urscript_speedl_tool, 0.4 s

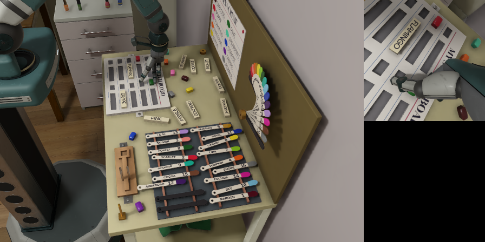R -85 814 930, 2 80 -60, -3 60 80, 0, tips 73 32 113, 20 44 119, 5 40 64. Base. Camera 1633, 1 75 67, 100 -2 0

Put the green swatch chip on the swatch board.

speedl(in_tool([-0.007, -0.002, -0.006, 0.00, 0.00, 0.00]), a=5)
rq_move(255)
set_thumb([0.004, 0.001, -0.003])
set_index([0.000, 0.000, 0.000])
set_middle([0.000, 0.000, 0.000])
set_base([0.000, 0.000, 0.000])
